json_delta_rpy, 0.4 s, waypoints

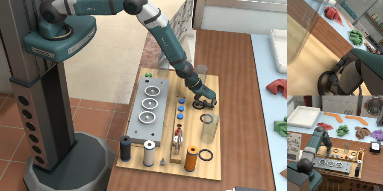R 704 171 8, 0 0 -100, 97 23 0, 3, tips 18 32 106, 19 56 108, 6 43 74. Base. Camera 923 -1009 1096, -31 68 -66, 90 43 3

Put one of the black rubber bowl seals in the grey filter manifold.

{"arm": {"position": {"x": -0.8, "y": -0.4, "z": -1.4}, "rotation": {"roll": 0.0, "pitch": 0.1, "yaw": 0.1}, "grip": 0.00, "thumb": {"thumb_x": 0.0, "thumb_y": 3.9, "thumb_z": -2.0}, "index": {"index_x": 0.6, "index_y": -4.5, "index_z": -1.9}, "middle": {"middle_x": 0.0, "middle_y": 0.0, "middle_z": -2.0}}}
